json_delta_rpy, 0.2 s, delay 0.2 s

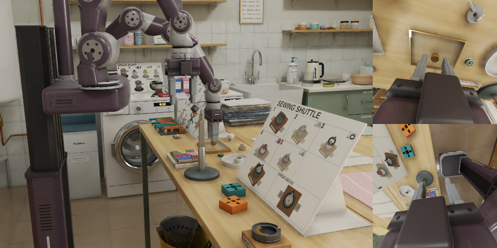R 299 -257 287, -1 0 -100, -100 -7 1, 51. L 502 174 53, 0 1 -100, 9 -100 -1, 39. Base. Camera 109 -1363 461, 17 96 -22, 98 -18 -2

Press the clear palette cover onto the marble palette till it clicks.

{"left": {"position": {"x": 0.1, "y": 0.1, "z": -5.4}, "rotation": {"roll": -0.2, "pitch": 0.1, "yaw": -0.2}}}
